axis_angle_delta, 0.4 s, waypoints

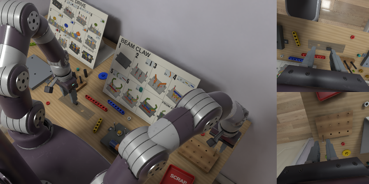R 503 -313 104, 0 0 -100, 0 100 0, 22. L 288 298 132, -1 0 -100, 0 100 0, 45. Base. Camera -68 -377 1029, 49 40 -78, 64 -77 0

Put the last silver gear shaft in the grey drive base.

right position: 0.0 0.0 -3.7
left position: 0.0 0.0 0.0; rotation: -0.80 0.60 0.02 0.1
base: 0.0 0.0 0.0
